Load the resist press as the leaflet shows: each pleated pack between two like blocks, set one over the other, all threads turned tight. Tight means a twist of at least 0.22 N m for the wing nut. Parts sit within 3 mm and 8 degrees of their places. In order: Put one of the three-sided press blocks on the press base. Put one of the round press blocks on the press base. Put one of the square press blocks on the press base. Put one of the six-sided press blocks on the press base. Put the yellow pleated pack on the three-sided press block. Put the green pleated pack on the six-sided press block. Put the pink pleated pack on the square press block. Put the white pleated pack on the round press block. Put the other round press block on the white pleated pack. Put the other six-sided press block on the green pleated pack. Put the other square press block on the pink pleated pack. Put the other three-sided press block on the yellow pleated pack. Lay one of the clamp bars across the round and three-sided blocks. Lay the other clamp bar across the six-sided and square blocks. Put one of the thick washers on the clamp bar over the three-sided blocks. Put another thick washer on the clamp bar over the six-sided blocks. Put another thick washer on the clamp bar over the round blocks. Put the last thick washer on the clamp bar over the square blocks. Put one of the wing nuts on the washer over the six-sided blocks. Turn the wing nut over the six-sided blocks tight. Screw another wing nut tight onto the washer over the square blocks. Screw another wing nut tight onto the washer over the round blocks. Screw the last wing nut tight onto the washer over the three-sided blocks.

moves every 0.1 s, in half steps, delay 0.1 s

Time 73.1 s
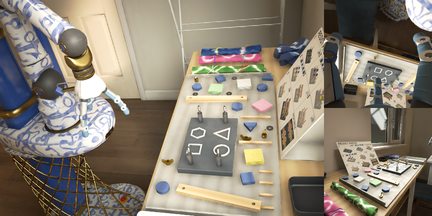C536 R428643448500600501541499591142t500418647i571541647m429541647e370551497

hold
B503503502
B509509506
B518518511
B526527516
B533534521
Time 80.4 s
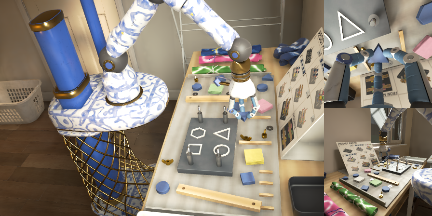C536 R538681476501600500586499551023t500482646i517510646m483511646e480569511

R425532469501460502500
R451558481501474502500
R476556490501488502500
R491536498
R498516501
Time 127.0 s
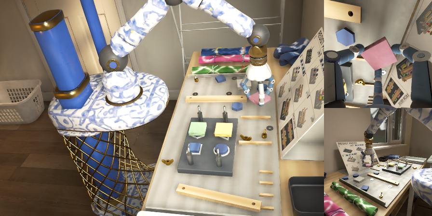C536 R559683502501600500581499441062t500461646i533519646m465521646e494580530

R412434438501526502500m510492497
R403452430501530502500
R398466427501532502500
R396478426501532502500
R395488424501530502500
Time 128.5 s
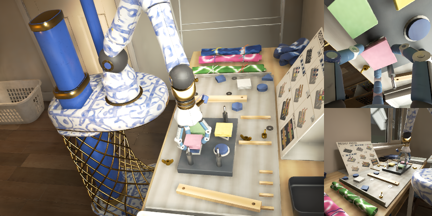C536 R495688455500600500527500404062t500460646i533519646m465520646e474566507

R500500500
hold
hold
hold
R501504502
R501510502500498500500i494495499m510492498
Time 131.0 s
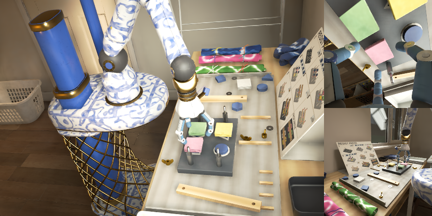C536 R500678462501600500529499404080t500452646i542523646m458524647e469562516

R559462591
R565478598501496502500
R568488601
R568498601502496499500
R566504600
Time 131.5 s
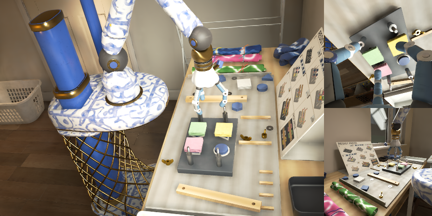C536 R517672489500600499532500405080t500452646i542524646m458524647e466559528

R566508600501496498500
R566512602
R566514602502496499500
R566518600502496499500e536526548
R565524598500496500500
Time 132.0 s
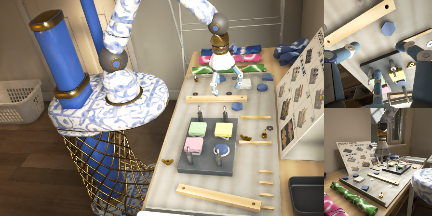C536 R534676516500600500535500406080t500452646i542524646m458524647e474564540

R565526598499496498500
R565530598501496498500
R563534597501496498500
R558538587502496499500
R551540577
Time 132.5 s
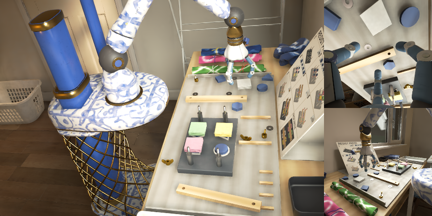C536 R551684543499600499538500408080t500452646i542524646m458524647e485576552

R536536552501498498500
R521530529
R510516512
hold
hold
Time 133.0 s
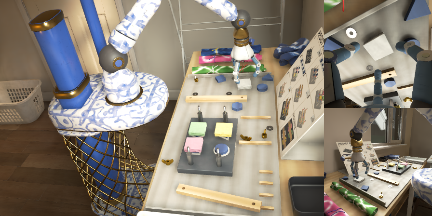C536 R556691551500600500539500408080t500452646i542524646m458524647e489582556

hold
hold
hold
R500514500
R500528500500498500500
R500532500
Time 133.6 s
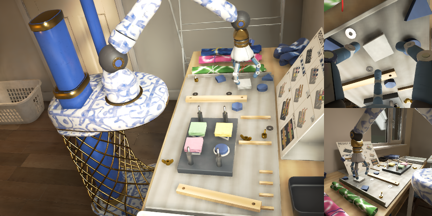C536 R556694551500600500539500408080t500452646i542524646m458524647e490583556

R500528500
R500522500
R500518500
hold
R500502500
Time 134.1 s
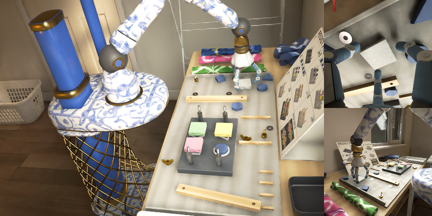C536 R556699551500600500540500408080t500452646i542524646m458524647e493586556

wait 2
Rt500506500i495498500m505497500
Rt500511500i490495500m510495500
Rt500512500i489494500m511494500
Rt500501500i498499500m502499500
Rt500503499i497498499m505496498
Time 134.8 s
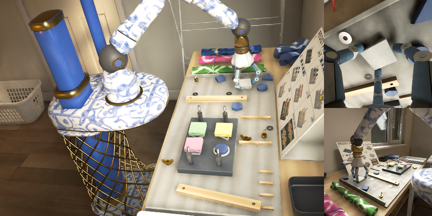C536 R556699551500600500540500408064t500460647i534519647m465521647e493586556

Rt500507498i493496498m509493497
R500498500t500508498i491495497m510493497
R500492500i492496498m509493498
R499478496
R496460493
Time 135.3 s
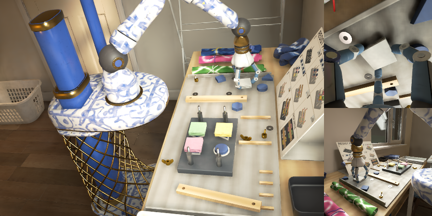C536 R556698551500600500540500408062t500460646i533519646m466520646e492585556

R490440478m509493498
R483424453500502500500
R473424429501504502500
R464434410501504502500
R461446401498504501500e466460462
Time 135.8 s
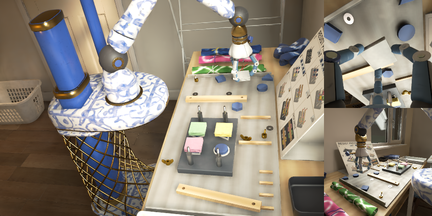C536 R552681539500600500538500408062t500460646i533519646m466520646e483573548

R459458393498504501500e473468462
R457470392501504502500
R456478388501504502500
R456482388499504502500m508492498
R456488388499506502500
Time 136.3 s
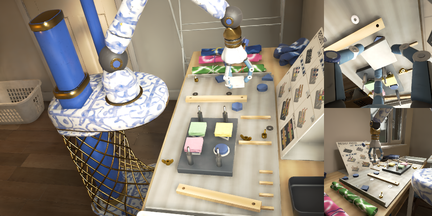C536 R541672509501600501535500406062t500460646i533519646m466520646e477565536

R456494388
R456500388498504501500
R456506388498504501500
R456514388498504501500
R458522389500504500500
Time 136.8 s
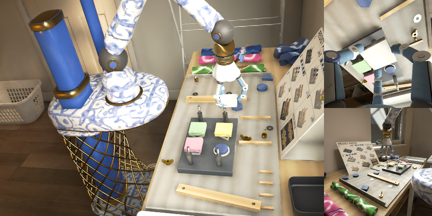C536 R529671479500600500531500405062t500460646i532519646m465520646e478566523

R459528391500506500500
R461540401e529530448
R465552414498504501500i494496499
R476554436
R486548466
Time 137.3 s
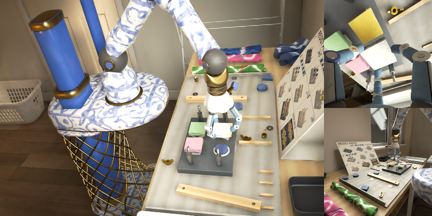C536 R519682453500600501527501404062t500460646i532519646m465520646e485574508

R494534487
hold
hold
hold
hold
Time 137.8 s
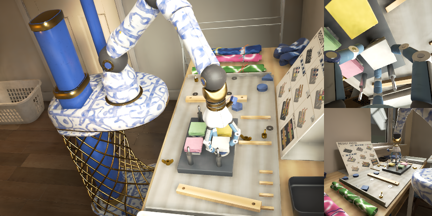C536 R518688450500600500527500404062t500460646i532519646m465520646e486576506

R502504499
R502510499498498499500i495495499m509492498
R502510499
R500508500
hold
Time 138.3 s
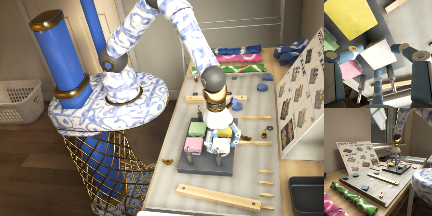C536 R518690449501600499528499404062t500459646i533518646m466519646e487576505

hold
hold
R500502500t500504499i497498499m504496499
Rt500501500i499500500m500500501
Rt500499500i501501500m499500500
Rt500498500i502501500m499501500
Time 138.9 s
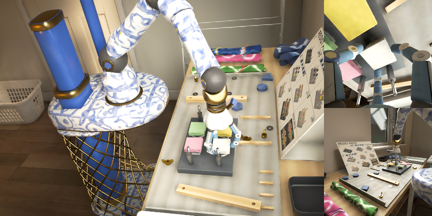C536 R518690449501600499528499404066t500457646i534519646m464520647e487577505

Rt500498500i502501500m498501499
Rt500497500i503501500m498501500
R498498501t500497500i503502500m497501500
R501490502t500498500i505503500m497502500
R501472504
R507454510i503502500
R522438535500504500500
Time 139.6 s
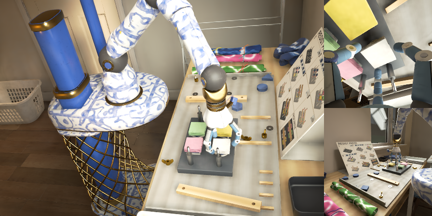C536 R518686450501600499528499404074t500454646i539522646m460523646e485574507

R538432562500508500500
R553444585500510500500
R563464597500512500500
R567482604501512502500
R568494608502512501500
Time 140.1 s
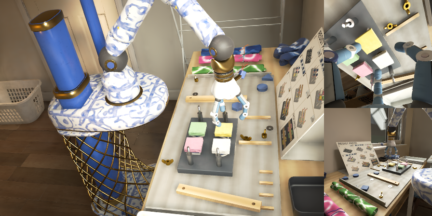C536 R531673470501600498520498402075t500454646i540522646m460523646e482569523

R570502607502512499500
R567508606502512499500
R567514606501512498500e524526556
R567518606501512498500e528532554
R567522606500512500500
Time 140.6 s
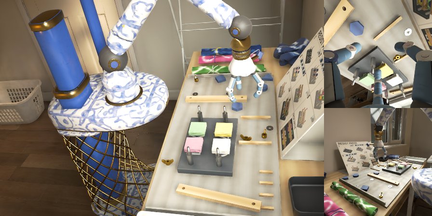C536 R549675499500600499508499400075t500454646i540522646m460523646e488575537

R567528604502512499500
R564534602501512498500
R564536600501512498500
R560540595502512499500
R553542583501510498500
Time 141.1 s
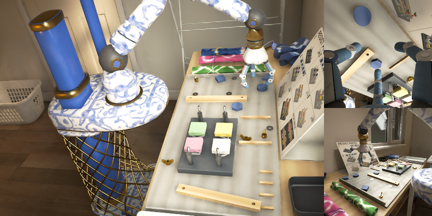C536 R567683528499600500496500400075t500454646i540522646m460523646e497588549

R537540558501506498500
R522532533501504498500
R510518512
R503506503
R499500498500500500500
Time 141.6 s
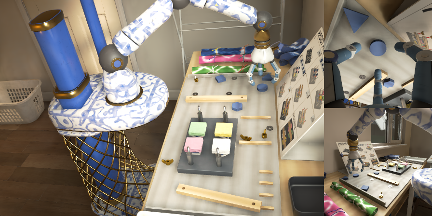C536 R574691539500600500492500400075t500454646i540522646m460523646e501596552

hold
hold
hold
hold
R500514500t500505500i496498500m504498500
R500528500
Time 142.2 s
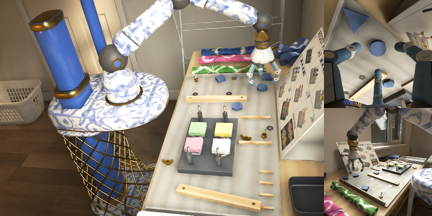C536 R574692539500600500492500400074t500455646i539522646m461523646e501596552

R500534500i496498500m504498500
R500530500t500504500i496498500m504498500
R499524498t500504500i496498500m504498500
R499516498t500504500i496498500m504498500
R500508500t500504500i496498500m504497500
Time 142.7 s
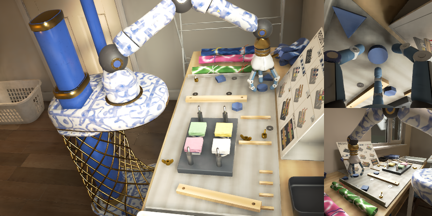C536 R574700539500600500492500400060t500462646i534519646m467520646e503600552

Rt500504500i496498500m504497500
Rt500504500i496498500m504498500
Rt500504500i496498500m504498500
Rt500504500i496498500m504498500
Rt500504500i496498500m504498500
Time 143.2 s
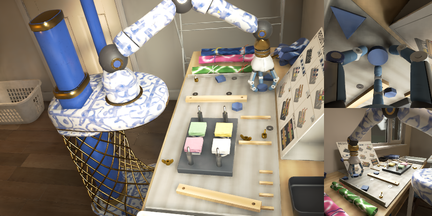C536 R574700539500600500492500400048t500468646i528516646m472516646e503600552

Rt500504500i496498500m504498500
Rt500504500i496498500m504498500
Rt500504500i496498500m504497500
R500498500t500501499i498499499m502498499
R500494500t500505498i493496497m508495497
R498488499t500509497i488493495m513493495
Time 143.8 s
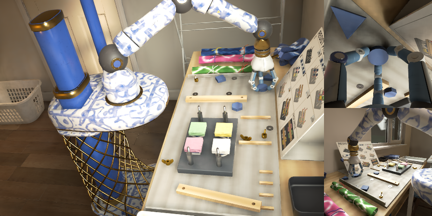C536 R574700539500600500492500400041t500472646i525514646m475514647e503600552

R493474490t500511497i487493495m514492494
R485460475
R469454449
R453456424i488493495
R443460410e473448472
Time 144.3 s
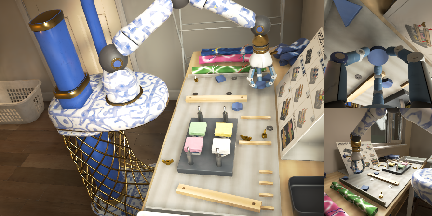C536 R569691531500600500492500400038t500473646i524514646m476514646e498589548

R439466403
R439474401
R439478401
R437480402
R436484400
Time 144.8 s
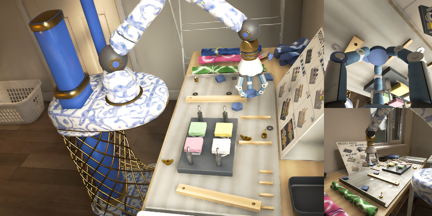C536 R553683505501600500492500400038t500473646i524513646m476514646e491578537

R436488400
R436490400
R436490398
R438494397
R438498399
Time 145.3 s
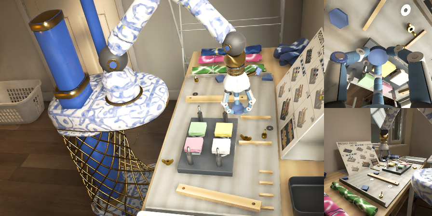C536 R536680477501600500492500400038t500473646i524513646m476514646e487573523

R437500402e498504451
R441506409
R448512419
R464518439
R479520464
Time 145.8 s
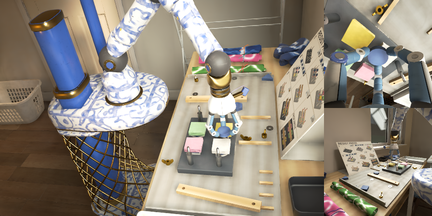C536 R521682452501600500492500400038t500473646i524513646m476514646e486575510

R490514486
R497504497
hold
hold
R501504502502500499500
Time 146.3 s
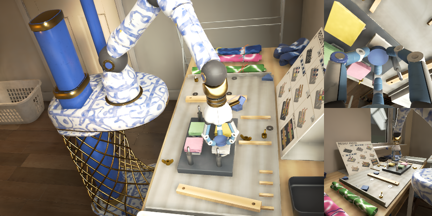C536 R519684449500600500492500400038t500473646i524513646m476514646e487576508

R500510500
R500512500502500499500
R500510500
hold
hold
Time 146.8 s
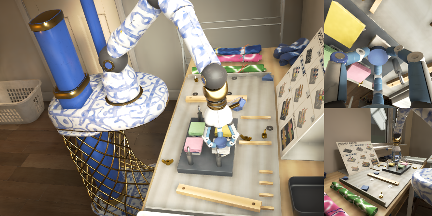C536 R519687449501600501492501400038t500473646i524513646m476514646e488577507

hold
R500500500t500505498i494497498m506496498
Rt500501500i499500500m501500500
R500502500t500499500i501500500m499500500
Rt500498500i501501500m499501500
R500500500t500498500i502501500m498501500
Rt500497500i502501500m498501500
R500496500t500497500i503501500m497501500
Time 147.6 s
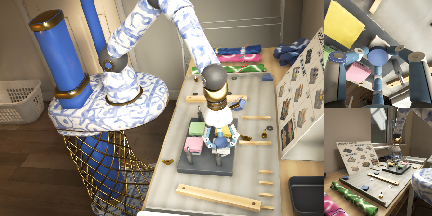C536 R519687449501600501492501400045t500470647i526515646m474515647e488577507

R501492502i502501500m498501500
R503480510500498500500t500498500m498501500
R508468523500494500500i501501500
R518458549500488500500
R530454575500482500500
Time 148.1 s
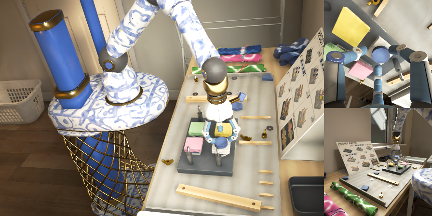C536 R521681455501600501496501400050t500467647i529516646m471517647e485573512

R537458593500478500500
R541464601501476502500
R542472604501474502500
R543482608500474500500
R543494608500474500500
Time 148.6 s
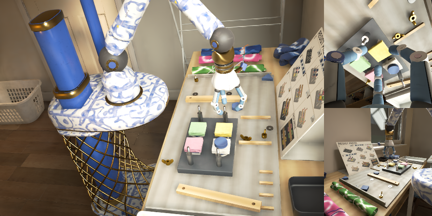C536 R532672482501600500519500402051t500467647i529516646m471517647e478566526

R541504609500474500500
R542522604500476500500
R538542597500478500500e524522541
R530564577500482500500
R521574552500486500500
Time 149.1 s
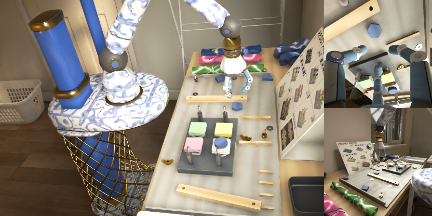C536 R541681509500600499540499408051t500467647i529516646m471517647e482570537

R511564526502492499500
R505548509
R501524502
hold
hold
